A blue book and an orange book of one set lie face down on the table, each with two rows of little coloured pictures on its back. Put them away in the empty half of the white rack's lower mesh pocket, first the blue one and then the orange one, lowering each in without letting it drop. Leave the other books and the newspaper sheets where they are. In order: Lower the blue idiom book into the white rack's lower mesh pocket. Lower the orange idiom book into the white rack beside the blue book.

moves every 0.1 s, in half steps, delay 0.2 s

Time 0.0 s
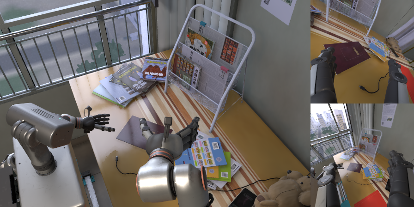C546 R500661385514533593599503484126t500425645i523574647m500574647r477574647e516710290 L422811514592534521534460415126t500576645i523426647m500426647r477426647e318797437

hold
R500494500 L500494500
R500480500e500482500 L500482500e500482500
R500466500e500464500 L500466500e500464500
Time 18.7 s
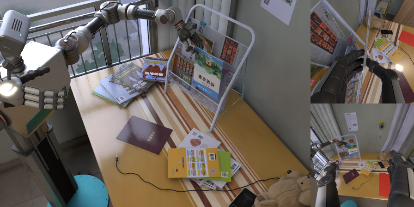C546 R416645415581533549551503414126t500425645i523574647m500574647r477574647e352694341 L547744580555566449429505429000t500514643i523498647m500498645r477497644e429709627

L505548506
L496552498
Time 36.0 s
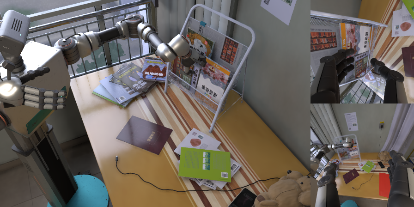C546 R416645414581533549551503414126t500425645i523574647m500574647r477574647e352694341 L540746548541585534435553446040t500530645i523472647m500472647r477472646e464712595

hold
hold
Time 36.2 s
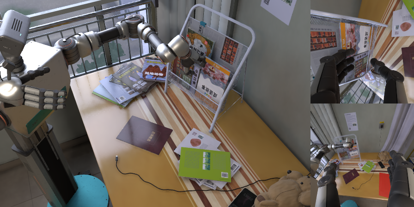C546 R416645414581533549551503414126t500425645i523574647m500574647r477574647e352694341 L540746548541585534435553445040t500530645i523472647m500472647r477472646e464712595

hold
hold
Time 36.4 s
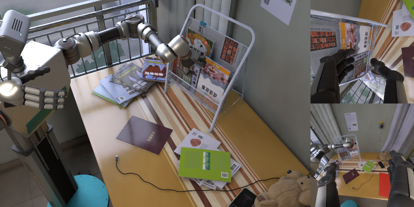C546 R416645414581533549551503414126t500425645i523574647m500574647r477574647e352694341 L540746548541585534435553445040t500530645i523472647m500472647r477472646e464712595

hold
hold
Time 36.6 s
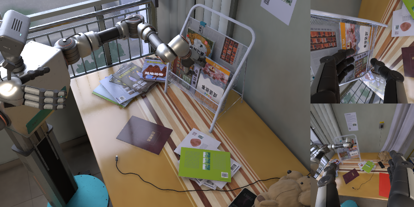C546 R416645414581533549551503414126t500425645i523574647m500574647r477574647e352694341 L540746548541585534435553445040t500530645i523472647m500472647r477472646e464712595

hold
hold
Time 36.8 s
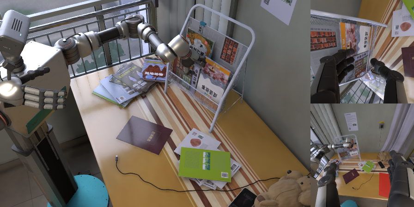C546 R416645414581533549551503414126t500425645i523574647m500574647r477574647e352694341 L540746548541585534435553445040t500530645i523472647m500472647r477472646e464712595

hold
hold
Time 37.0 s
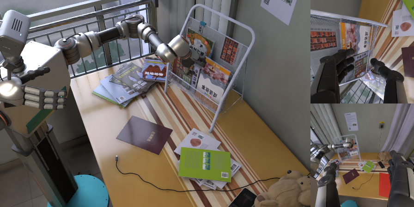C546 R416645414581533549551503414126t500425645i523574647m500574647r477574647e352694341 L540746548541585534435553445040t500530645i523472647m500472647r477472646e464712595

done
